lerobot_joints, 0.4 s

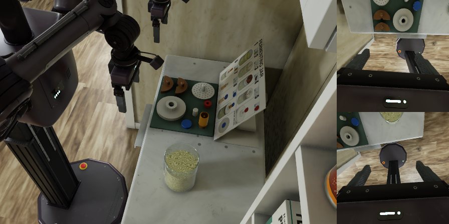R joints 145 18 -102 104 -84 52 173, 375 -28 446, 0 0 -100, 0 -100 0, 110. L joints 4 136 11 119 -76 46 128, 370 354 391, 0 0 -100, 0 -100 0, 110. Torso joints 818. Base. Camera 607 -571 1095, -13 61 -78, 97 24 2
{"right_j1.pos": 145.1, "right_j2.pos": 17.8, "right_j3.pos": -102.5, "right_j4.pos": 103.6, "right_j5.pos": -83.9, "right_j6.pos": 51.9, "right_j7.pos": 172.6, "right_grip.pos": 100, "left_j1.pos": 3.7, "left_j2.pos": 135.9, "left_j3.pos": 11.4, "left_j4.pos": 118.9, "left_j5.pos": -75.5, "left_j6.pos": 46.4, "left_j7.pos": 128.5, "left_grip.pos": 100, "t1.pos": 817.8, "forward.pos": 0.0, "left.pos": 0.0, "turn_left.pos": 0.0}

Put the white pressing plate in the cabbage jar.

{"right_j1.pos": 145.1, "right_j2.pos": 17.7, "right_j3.pos": -102.5, "right_j4.pos": 103.5, "right_j5.pos": -83.9, "right_j6.pos": 51.9, "right_j7.pos": 172.6, "right_grip.pos": 100, "left_j1.pos": 5.1, "left_j2.pos": 134.6, "left_j3.pos": 9.5, "left_j4.pos": 117.8, "left_j5.pos": -75.9, "left_j6.pos": 46.2, "left_j7.pos": 127.7, "left_grip.pos": 100, "t1.pos": 817.8, "forward.pos": -0.1, "left.pos": 0.0, "turn_left.pos": 0.0}
